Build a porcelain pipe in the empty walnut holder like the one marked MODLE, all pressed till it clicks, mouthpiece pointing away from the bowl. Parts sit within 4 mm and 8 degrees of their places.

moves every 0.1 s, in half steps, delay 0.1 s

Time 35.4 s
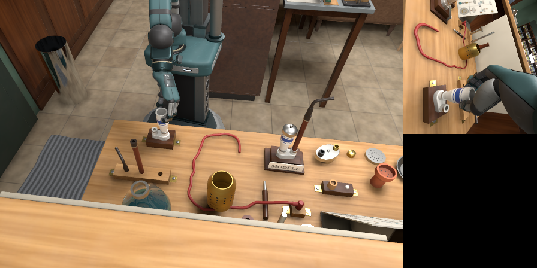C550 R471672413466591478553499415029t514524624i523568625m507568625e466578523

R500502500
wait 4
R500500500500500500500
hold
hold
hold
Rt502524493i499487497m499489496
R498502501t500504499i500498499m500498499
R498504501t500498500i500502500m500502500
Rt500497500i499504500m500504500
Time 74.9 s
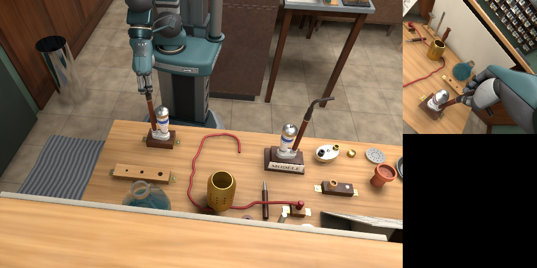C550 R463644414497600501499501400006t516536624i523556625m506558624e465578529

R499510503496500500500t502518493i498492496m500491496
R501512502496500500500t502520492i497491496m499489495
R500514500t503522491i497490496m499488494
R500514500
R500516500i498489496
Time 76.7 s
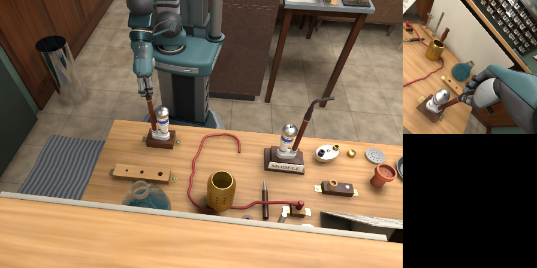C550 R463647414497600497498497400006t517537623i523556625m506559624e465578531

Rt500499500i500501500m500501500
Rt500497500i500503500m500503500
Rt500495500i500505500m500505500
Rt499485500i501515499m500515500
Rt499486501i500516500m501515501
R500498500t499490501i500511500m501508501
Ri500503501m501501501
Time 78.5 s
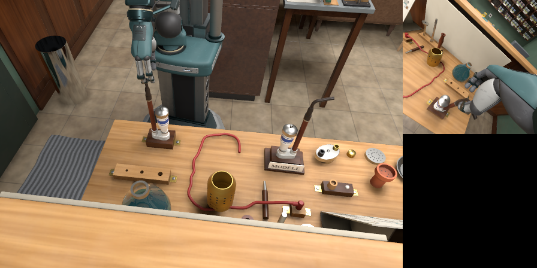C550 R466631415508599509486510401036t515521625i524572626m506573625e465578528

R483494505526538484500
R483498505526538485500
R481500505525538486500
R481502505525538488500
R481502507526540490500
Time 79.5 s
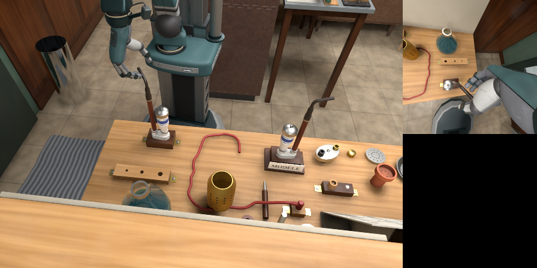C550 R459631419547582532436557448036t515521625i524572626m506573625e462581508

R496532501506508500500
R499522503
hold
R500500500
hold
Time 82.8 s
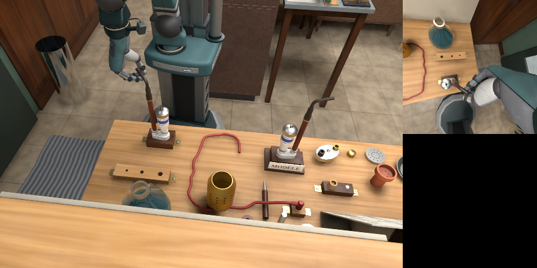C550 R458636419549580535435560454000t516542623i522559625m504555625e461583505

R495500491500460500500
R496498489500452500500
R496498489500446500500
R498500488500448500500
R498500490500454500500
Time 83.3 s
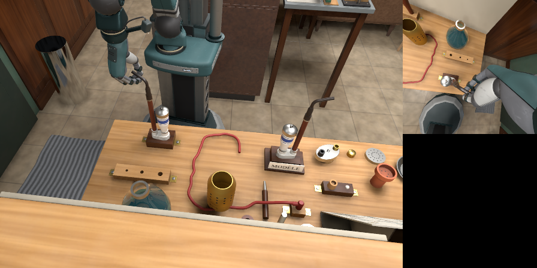C550 R457636417533580551457561433000t516542623i522559625m504555625e461585500

R499500492500464500500
R498500494500474500500
R499498496500486500500
hold
hold
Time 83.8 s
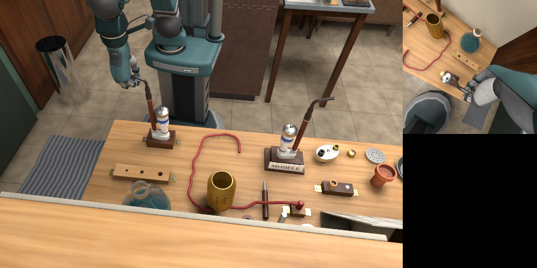C550 R455636415516580558478561424000t516542623i522559625m504555625e461586496

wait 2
Rt500498501i500499500
Rt500499500i500499500
Rt500498500i500502500m500502500
Rt500497499i500504499m499505500
Rt500488500i500511499m500512500
Rt500476501i500520500m500523501
Rt500473501i501525500m502522500
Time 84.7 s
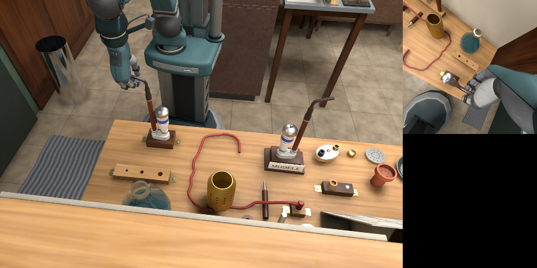C550 R455636415516580558478561424010t515537623i522564625m504560625e461586496

Ri501514500m502518500
Ri501505500
Rt500496500i501499500m501504500
Rt500498500
hold
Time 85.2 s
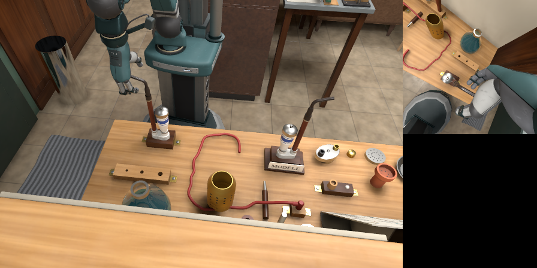C550 R455636415516580558478561424059t515510624i524584625m506584625e461586496

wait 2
R500488500
R499470503
R496452512
R490440530500502500500
R486434546500506500500
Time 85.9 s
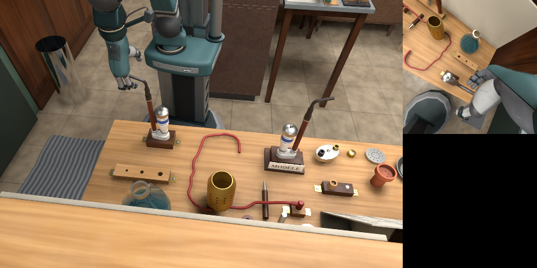C550 R455629417517580558478561423060t515509624i524584625m506584625e460586497

R482434559500508500500
R483442560500506500500
R484450551500506500500
R488466535
R496484517502502499500
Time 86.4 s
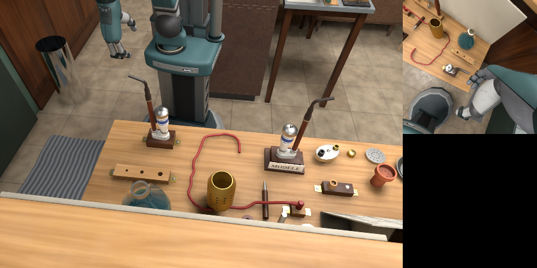C550 R451614430520580556474560424060t515509624i524584625m506584625e460582507

hold
hold
hold
hold
hold
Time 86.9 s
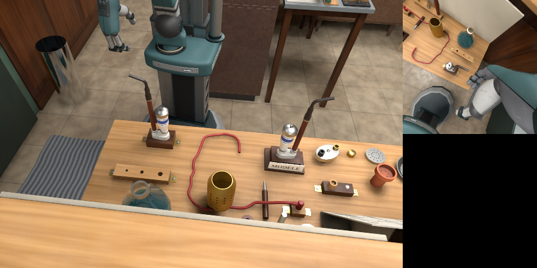C550 R451612432520580557473560425060t515509624i524584625m506584625e460581508

hold
hold
hold
hold
hold
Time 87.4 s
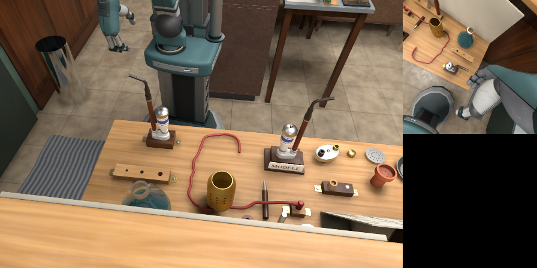C550 R451612432520580557473560425060t515509624i524584625m506584625e460581508

done
